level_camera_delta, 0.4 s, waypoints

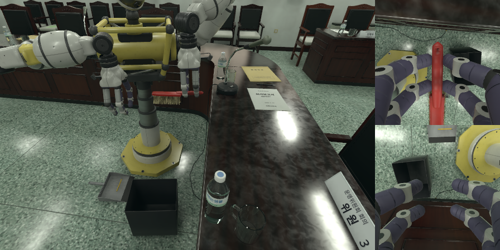R -355 555 919, 6 100 0, 7 0 100, 55, tips 29 -40 234, 29 40 234, -29 40 234, -29 -40 234. L 24 477 958, 7 100 -1, -7 0 -100, 15, tips 30 20 234, 29 -21 234, -29 -21 234, -29 20 234. Camera 1359, 0 59 81, 100 -1 0

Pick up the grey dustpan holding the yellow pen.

R413621472500499511499t500501500i500500500m500501500r500499500 L500499500500500500485t500481491i500527488m500527488r500474488
